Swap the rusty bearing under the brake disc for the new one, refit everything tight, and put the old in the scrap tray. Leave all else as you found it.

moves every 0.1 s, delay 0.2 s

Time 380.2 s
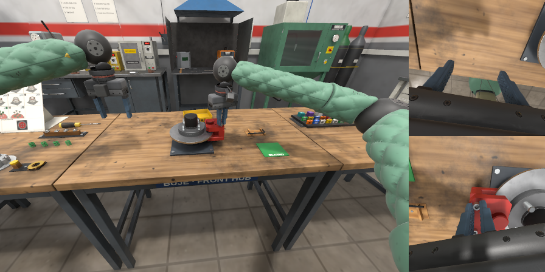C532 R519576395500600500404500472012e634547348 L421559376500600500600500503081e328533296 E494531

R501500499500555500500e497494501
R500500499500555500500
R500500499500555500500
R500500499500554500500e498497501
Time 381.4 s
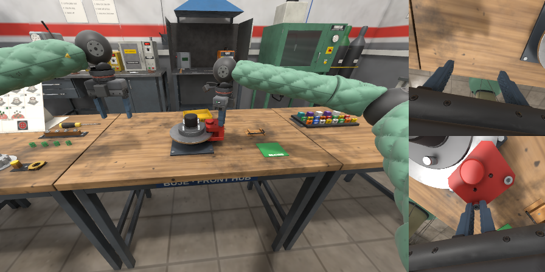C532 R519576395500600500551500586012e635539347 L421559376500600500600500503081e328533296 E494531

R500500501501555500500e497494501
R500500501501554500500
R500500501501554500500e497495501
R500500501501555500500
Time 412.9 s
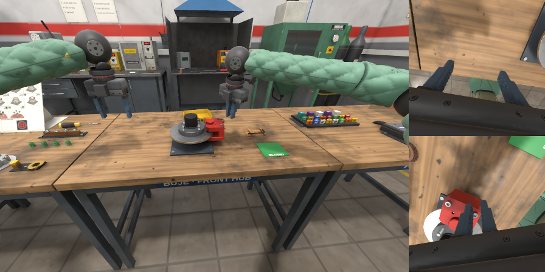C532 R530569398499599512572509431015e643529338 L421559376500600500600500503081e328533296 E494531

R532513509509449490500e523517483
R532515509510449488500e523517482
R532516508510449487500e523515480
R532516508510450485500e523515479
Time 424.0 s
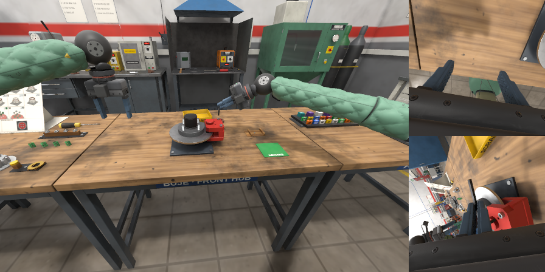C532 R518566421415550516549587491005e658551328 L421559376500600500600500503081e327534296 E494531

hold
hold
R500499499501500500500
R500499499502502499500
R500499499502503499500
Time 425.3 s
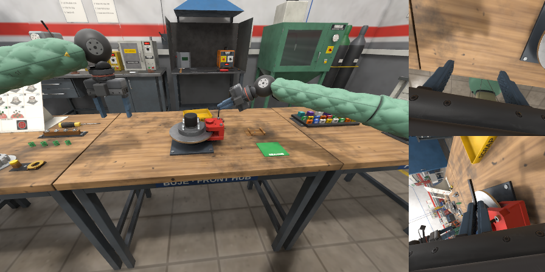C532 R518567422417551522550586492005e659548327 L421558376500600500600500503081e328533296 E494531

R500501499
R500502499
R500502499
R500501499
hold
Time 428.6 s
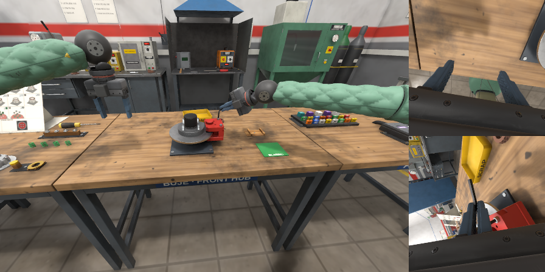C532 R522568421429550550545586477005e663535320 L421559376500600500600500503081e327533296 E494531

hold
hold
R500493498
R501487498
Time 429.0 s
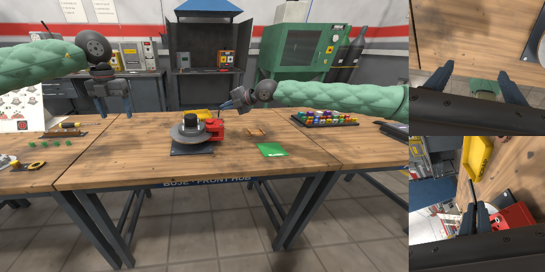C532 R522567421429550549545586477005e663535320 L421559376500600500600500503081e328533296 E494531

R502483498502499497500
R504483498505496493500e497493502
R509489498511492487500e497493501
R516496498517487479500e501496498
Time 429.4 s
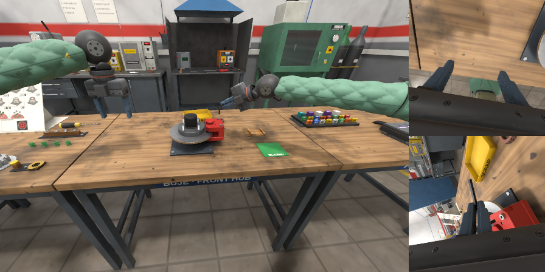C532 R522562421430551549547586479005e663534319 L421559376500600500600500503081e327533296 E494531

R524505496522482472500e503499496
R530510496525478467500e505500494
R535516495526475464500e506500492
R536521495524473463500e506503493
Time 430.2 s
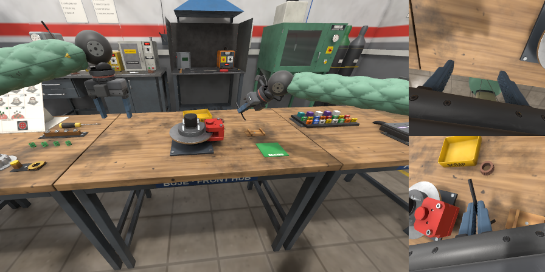C532 R545572419453572551580511559005e669532311 L421559376500600500600500503081e327533296 E494531

R535530495515467463500e502502497
R534532495513466463500
R528529496510470467500
R522528497508474472500
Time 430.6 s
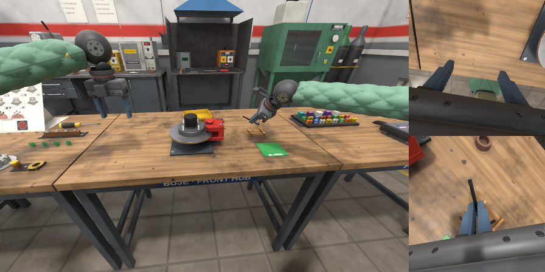C532 R560585417470581551536460585005e672533306 L421558376500600500600500503081e327533296 E494531

R512524498505484482500
R505519498502493492500e496502507
R501514498e496501507
R500509499
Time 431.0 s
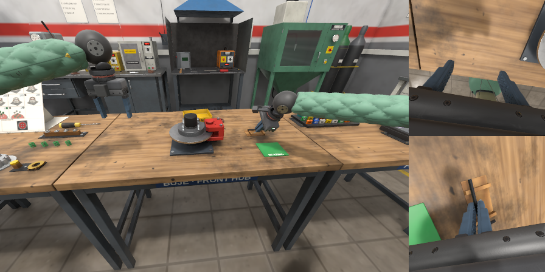C532 R568596416482584551493447585005e673535305 L421558376500600500600500503081e327533296 E494531

R499504499
hold
hold
R499499499500500500510
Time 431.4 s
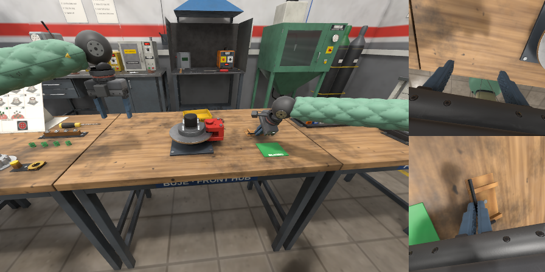C532 R569600416482584551492447584005e673536306 L421559376500600500600500503081e327533296 E494531

hold
hold
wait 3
R501493496
R502487492
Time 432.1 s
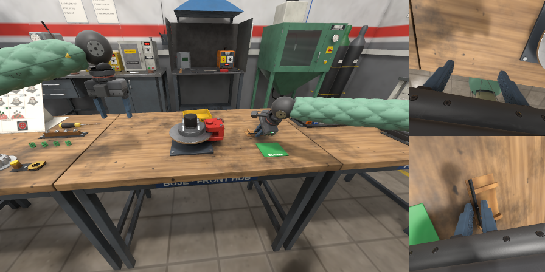C532 R569601416482584551492447585015e673536306 L421559376500600500600500503081e327533296 E494531

R504479487
R504474484
R504474486
R502478489499501500540
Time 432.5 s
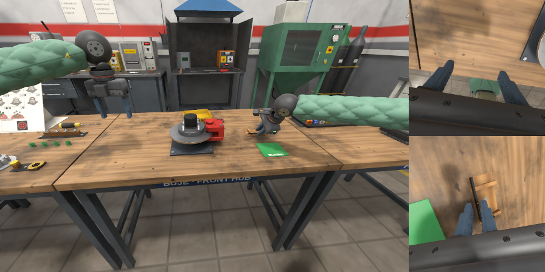C532 R570596413482584551492447584015e675536303 L421559376500600500600500503081e327533296 E494531

R496485496496503501540e493490508
R491489504494506502540e486485518
R483492513492509502540
R477494519490511503527
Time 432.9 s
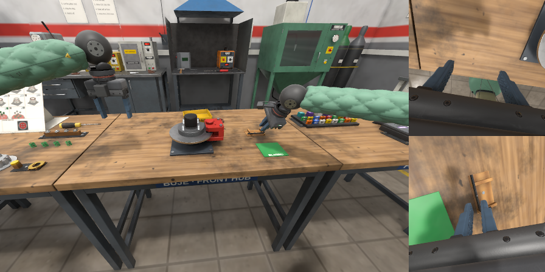C532 R570588410482585549494449586024e676534300 L421558376500600500600500503081e327533296 E494531

R472496525489513503500
R469498529488514502500
R467500532488514501500e451483551
R466501533489514501500e448485549
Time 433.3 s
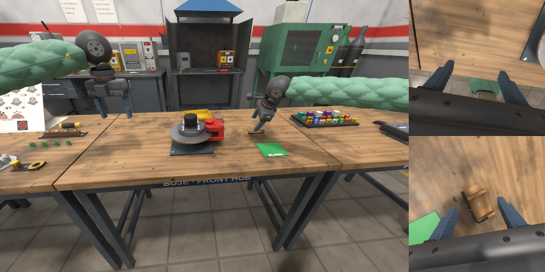C532 R562586417486591539510462592072e666527313 L421559376500600500600500503081e327533296 E494531

R466502534489515501500e446490547
R466504534489515500500e444496546
R466505535489515500500e441499545
R467506534490515499500e439503543
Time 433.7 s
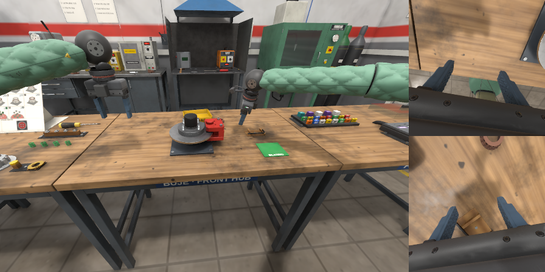C532 R548587432491596525530478593072e646520332 L421559376500600500600500503081e328533296 E494531

R469507532490515499500e439507539
R471508530491515498500e439509535
R476508526492513498500
R482508519494510498500
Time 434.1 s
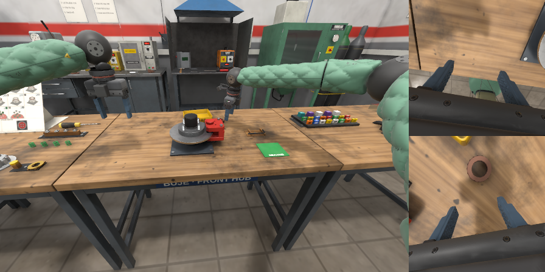C532 R534590446496599511549493587072e624520348 L421559376500600500600500503081e328533295 E494531

R489507512496507499500
R495506506498505499500
hold
R500500499
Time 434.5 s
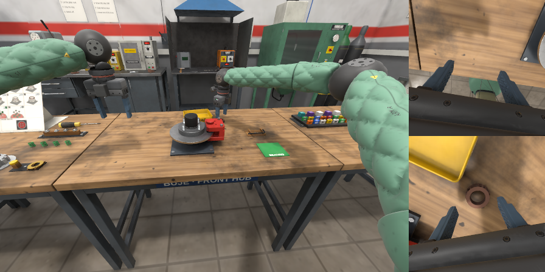C532 R526594455499600501562500578072e607522357 L421559375500600500600500503081e328533295 E494531

hold
hold
hold
hold
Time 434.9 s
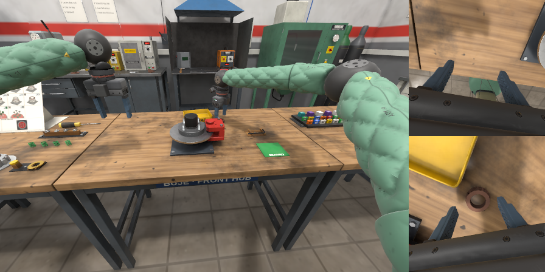C532 R525595456500600500564500577072e606523357 L421559375500600500600500503081e328533295 E494531

R502499499
R503499500
hold
hold
hold
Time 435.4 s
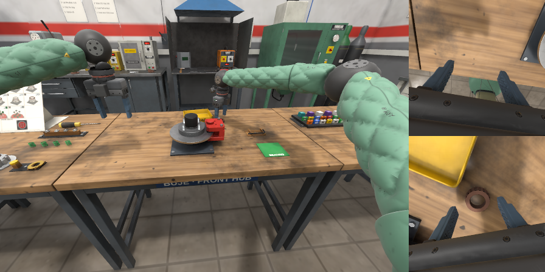C532 R526595456500600500564500577072e606523357 L421559375500600500600500503081e328533295 E494531

R501502499
R502507499499500500500
R502511499
R501512499
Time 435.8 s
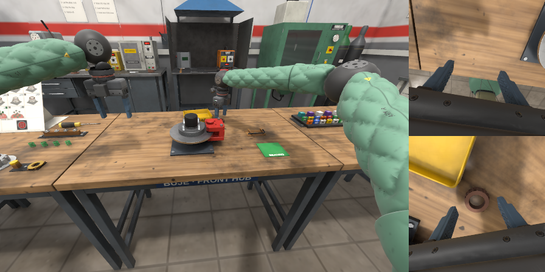C532 R526596456500600500564500577072e606524358 L421559375500600500600500503081e328533295 E494531

R501510499e491508505
R501507499
hold
hold
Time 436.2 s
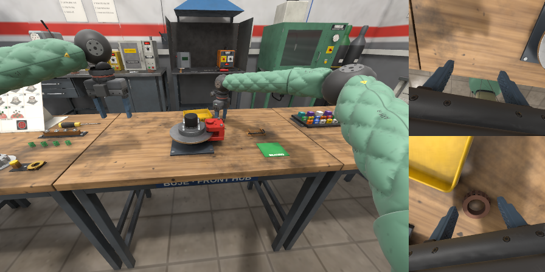C532 R526601456500600499564500577072e606526358 L421559375500600500600500503081e328533295 E494531

R501498499500500500460
R501499499500500500460
R501499499500500500460
R501498499500500500460
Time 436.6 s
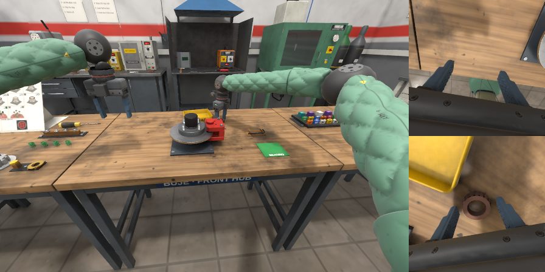C532 R526602456500600499564500577057e605526358 L421559375500600500600500503081e328533295 E494531

R501498499501500500490
R501498499501500500490
R501498499500500500490
R501499499
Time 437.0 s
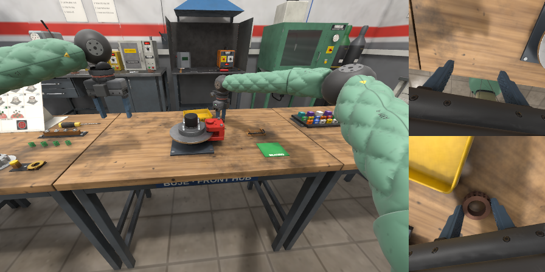C532 R526602456500600500564500577049e605526358 L421559375500600500600500503081e328533295 E494531

hold
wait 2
R501493499
R501486499
R499476499500502500500
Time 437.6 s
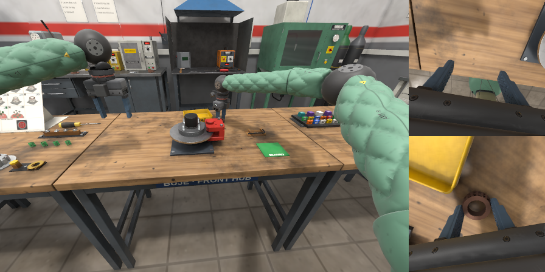C532 R526602456500600499564500577049e605526358 L421559375500600500600500503081e328533295 E494531

R495470500500505500500
R485468503500509500500e476492505
R477471505500513500500e467492508
R469478507501516500500e461496510
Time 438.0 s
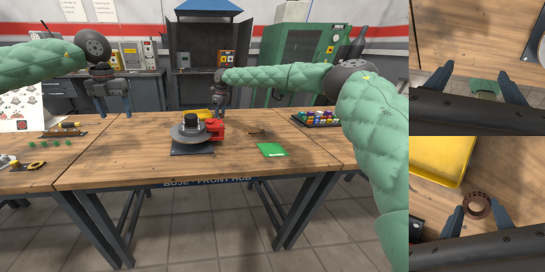C532 R524592456500600499568500574049e604523358 L421558375500600500600500503081e328533295 E494531

R467486507501518500500e458502512
R465493508500519500500e455507512
R466497508500518500500e454509512
R466502508501517500500e455512511
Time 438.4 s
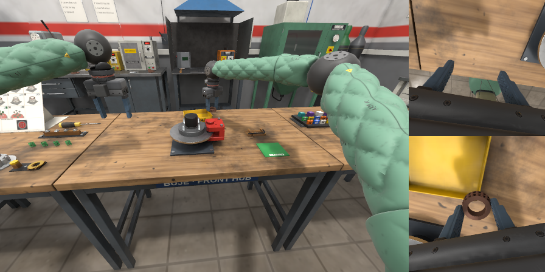C532 R511584460500600500583500555049e593518360 L421559375500600500600500503081e328533295 E494531

R468504507501517500500e456513510
R473506505501515501500e461515510
R479506504501512501500e467515508
R488506502500509500500
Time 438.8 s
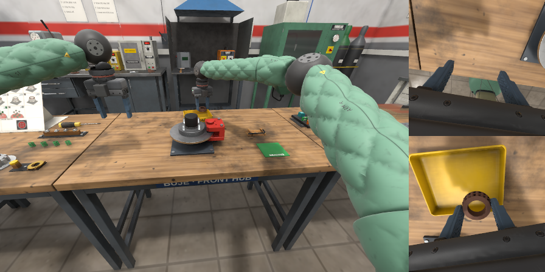C532 R497586464500600500595500533049e578519363 L421559375500600500600500503081e328533295 E494531

R494505501500505500500
R498502500
R500499499500501501500
hold
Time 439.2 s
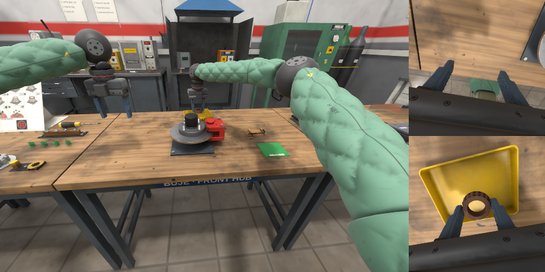C532 R492589465500600500598500522049e571521365 L421559375500600500600500503081e329533295 E494531

hold
R500499504
R499500511
R497501520
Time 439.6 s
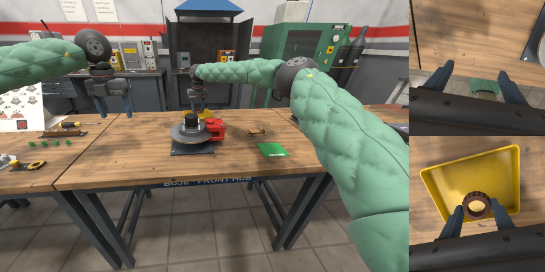C532 R491589465500600500598501521049e571522365 L421559375500600500600500503081e328533295 E494531

R496502526
R495509527
R496514524501500499500
R499518513
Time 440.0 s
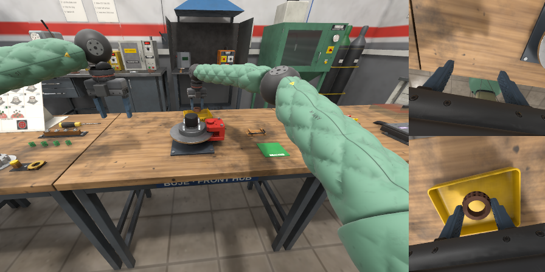C532 R490591475499600499598501521049e561528367 L421559375500600500600500503081e328533295 E494531

R501519503e474524501
R503516499
R503520499
R502520500
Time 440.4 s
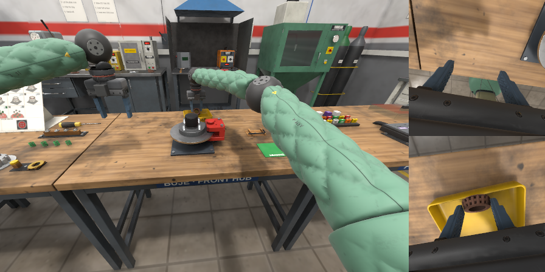C532 R488596481500600501598500521048e551535368 L421558375500600500600500503081e329533296 E494531

hold
hold
hold
R501514499
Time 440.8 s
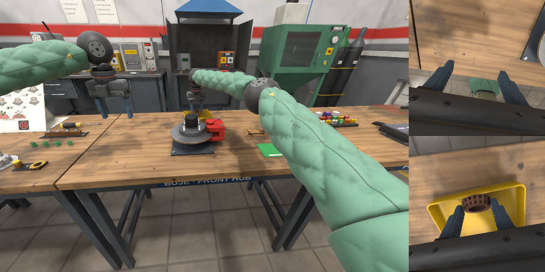C532 R488596482500600501598500521048e549536370 L421559377500600500600500503081e329533298 E494531

R501507498
R501502498
R501497497
R502496493
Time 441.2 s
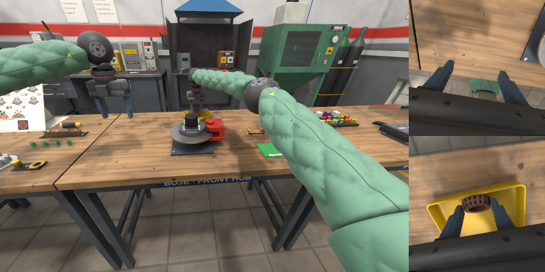C532 R488596481500600500598500521049e549536369 L421559377500600500600500503081e329533297 E494531

R503495489
R505496485
R505497482e510497499
R506501482500500501490e509498501
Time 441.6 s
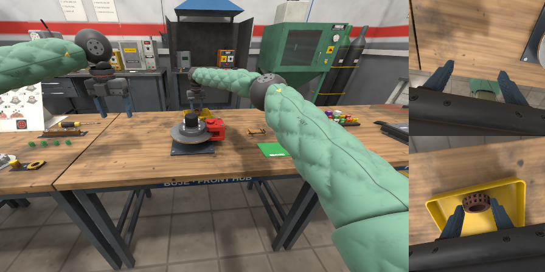C532 R489595478500600500598500521047e553533367 L421559375500600500600500503081e329533295 E494531

R504504484
R503507487
R503508489
R503507493500500500463
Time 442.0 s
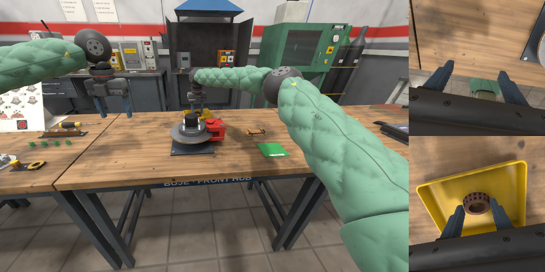C532 R490596471500600500598500522046e563528367 L421558375500600500600500503081e328533295 E494531

R502504496
hold
R501503498
hold
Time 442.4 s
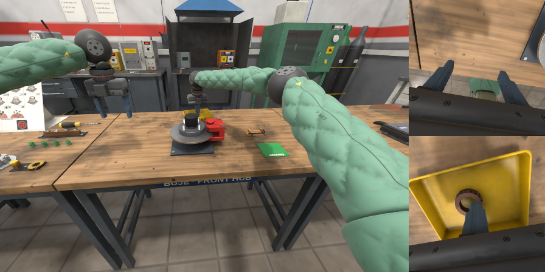C532 R491598469500600500598500522000e566528367 L421558375500600500600500503081e328533296 E494531

R501499499
hold
hold
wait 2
R501493498
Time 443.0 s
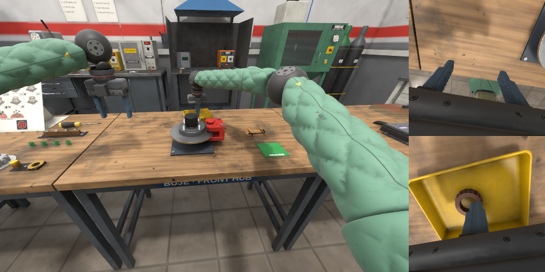C532 R491598469500600500598500522000e566528367 L421559375500600500600500503081e329533295 E494531

R502487498
R502476497
R502468495500500500540
R502459488500500500540e495485496
R503456481500500500540e502480494
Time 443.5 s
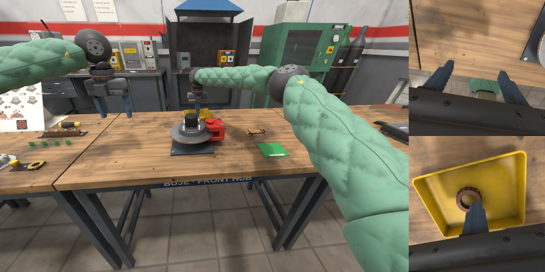C532 R491594469500600500598500522000e567526366 L421559375500600500600500503081e328533295 E494531

R504453476500500500540e506479493
R503456473500500500540e507481493
R504463474500500500528e508484493
R503471477e505489495
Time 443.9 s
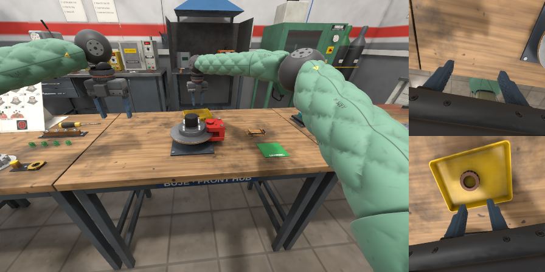C532 R491577462500600500598500521044e572515362 L421559375500600500600500503081e328533295 E494531

R503481483e502496498
R502490488e498501501
R501496493
hold
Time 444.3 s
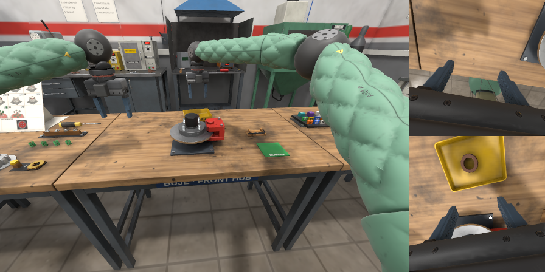C532 R492564453500600501598500521072e579506358 L421558375500600500600500503081e328533296 E494531

hold
R502499499
hold
hold
R500498499
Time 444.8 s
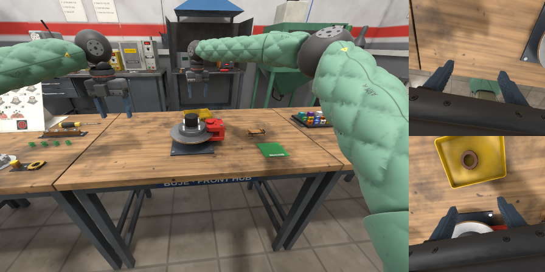C532 R492564452500600500598500521072e580505358 L421559375500600500600500503081e328533295 E494531

hold
hold
hold
hold
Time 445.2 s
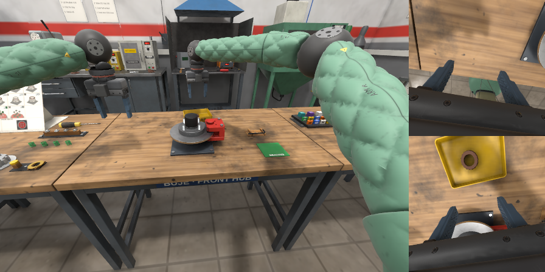C532 R492563452500600500598500521072e580505358 L421559375500600500600500503081e328533295 E494531

hold
hold
hold
hold
